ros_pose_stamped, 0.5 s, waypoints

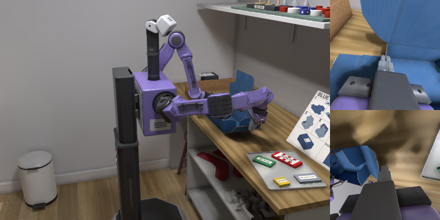R 503 -234 91, 0 37 -93, 1 -93 -37, 0. L 512 146 66, 87 -8 -48, -8 -100 3, 2. Base. Camera -260 -1583 778, 21 91 -37, 97 -23 -1
right_pose: {position: {x: 0.5031, y: -0.2336, z: 0.0911}, orientation: {x: -0.982, y: -0.007, z: 0.001, w: 0.189}}
right_gripper: {position: 0.0000}
left_pose: {position: {x: 0.5124, y: 0.1460, z: 0.0655}, orientation: {x: 0.859, y: -0.025, z: 0.510, w: 0.032}}
left_gripper: {position: 0.0020}
base: {forward: 0.0000, left: 0.0000, turn_left: 0.000}

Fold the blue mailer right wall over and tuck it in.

right_pose: {position: {x: 0.5045, y: -0.1454, z: 0.1410}, orientation: {x: -0.999, y: -0.006, z: 0.003, w: 0.032}}
right_gripper: {position: 0.0576}
left_pose: {position: {x: 0.5133, y: 0.1441, z: 0.0614}, orientation: {x: 0.861, y: -0.035, z: 0.506, w: 0.024}}
left_gripper: {position: 0.0000}
